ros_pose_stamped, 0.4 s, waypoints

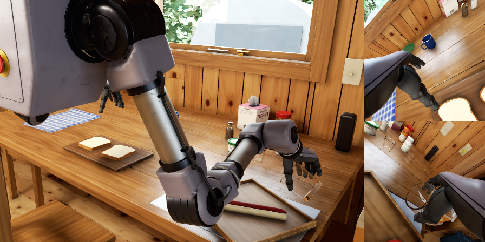R 552 -403 93, 15 -12 -98, 98 -12 16, 70, tips 14 6 124, 25 93 127, 5 90 125, -15 89 122, -37 89 109. L 594 425 159, 0 0 -100, -100 0 0, 96, tips 15 12 123, 26 -105 124, 5 -106 125, -16 -106 122, -40 -102 103. Base. Camera -371 -622 548, 78 54 -30, 58 -82 2
right_pose: {position: {x: 0.5518, y: -0.4034, z: 0.0932}, orientation: {x: 0.749, y: 0.656, z: 0.017, w: 0.093}}
right_gripper: {position: 0.0698}
right_thumb: {thumb_x: 0.0143, thumb_y: 0.0065, thumb_z: 0.1244}
right_index: {index_x: 0.0247, index_y: 0.0929, index_z: 0.1268}
right_middle: {middle_x: 0.0050, middle_y: 0.0897, middle_z: 0.1253}
right_ring: {ring_x: -0.0145, ring_y: 0.0886, ring_z: 0.1219}
right_little: {little_x: -0.0368, little_y: 0.0888, little_z: 0.1091}
left_pose: {position: {x: 0.5936, y: 0.4250, z: 0.1594}, orientation: {x: -0.707, y: 0.707, z: 0.000, w: 0.000}}
left_gripper: {position: 0.0960}
left_thumb: {thumb_x: 0.0150, thumb_y: 0.0120, thumb_z: 0.1231}
left_index: {index_x: 0.0259, index_y: -0.1054, index_z: 0.1244}
left_middle: {middle_x: 0.0050, middle_y: -0.1062, middle_z: 0.1253}
left_ring: {ring_x: -0.0161, ring_y: -0.1063, ring_z: 0.1217}
left_little: {little_x: -0.0397, little_y: -0.1020, little_z: 0.1032}
base: {forward: 0.0000, left: 0.0000, turn_left: 0.000}

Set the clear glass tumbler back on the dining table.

right_pose: {position: {x: 0.5856, y: -0.3867, z: 0.0982}, orientation: {x: 0.787, y: 0.605, z: 0.122, w: -0.006}}
right_gripper: {position: 0.0566}
right_thumb: {thumb_x: 0.0168, thumb_y: 0.0433, thumb_z: 0.1176}
right_index: {index_x: 0.0266, index_y: 0.0847, index_z: 0.1280}
right_middle: {middle_x: 0.0040, middle_y: 0.0727, middle_z: 0.1233}
right_ring: {ring_x: -0.0155, ring_y: 0.0845, ring_z: 0.1219}
right_little: {little_x: -0.0372, little_y: 0.0891, little_z: 0.1090}
left_pose: {position: {x: 0.5940, y: 0.4246, z: 0.1595}, orientation: {x: -0.707, y: 0.707, z: 0.000, w: 0.000}}
base: {forward: 0.0000, left: -0.0002, turn_left: 0.000}
